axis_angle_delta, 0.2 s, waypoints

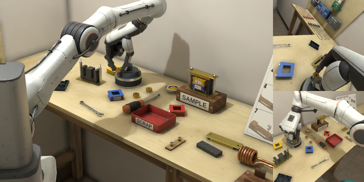R 640 -338 87, 2 -1 -100, 32 95 0, 9, tips 22 45 176, 22 87 178, 10 64 89, -14 60 80, -31 59 73. Base. Camera -1066 -263 799, 90 -8 -43, -8 -100 1

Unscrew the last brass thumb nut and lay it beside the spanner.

position: -0.1 0.0 -0.1; rotation: 0.17 0.26 0.95 2.0; gripper: 0.0; thumb: 0.0 1.1 -0.3; index: 0.1 -1.2 -0.4; middle: 0.0 0.0 0.0; ring: -0.1 0.1 -0.1; little: 0.1 0.0 0.0
base: 0.0 0.0 0.0
